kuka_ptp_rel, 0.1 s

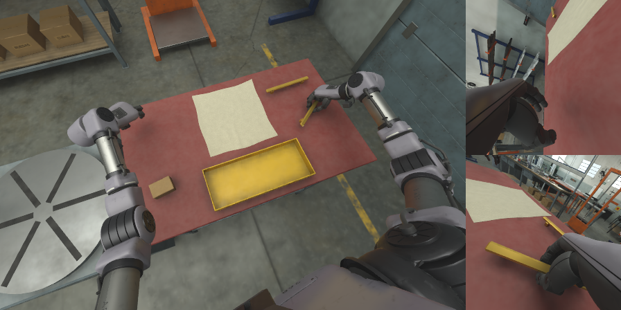R joints 9 55 74 83 -63 -35, 467 -573 20, -5 16 -99, 95 32 0, 4, tips 16 39 122, 22 59 124, 5 56 123, -11 41 63, -27 37 57. L joints 49 -6 51 28 -61 -80, 750 132 70, 47 8 -88, -34 94 -9, 45, tips 15 -17 124, 23 -77 126, 5 -77 125, -11 -40 66, -27 -37 60. Torso joints 484. Base. Camera 209 -27 711, 32 -17 -93, -48 -88 0

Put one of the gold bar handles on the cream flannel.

R: PTP_REL {A1 -0.43, A2 0.70, A3 0.81, A4 0.46, A5 0.10, A6 0.66}
R: GRIP(0.0)
R: SET_thumb({thumb_x -0.3, thumb_y -1.6, thumb_z 0.3})
R: SET_ring({ring_x 0.0, ring_y 0.0, ring_z -1.4})
L: PTP_REL {A1 -0.04, A2 -0.02, A3 0.05, A4 -0.02, A5 -0.01, A6 0.02}
L: GRIP(44.4)
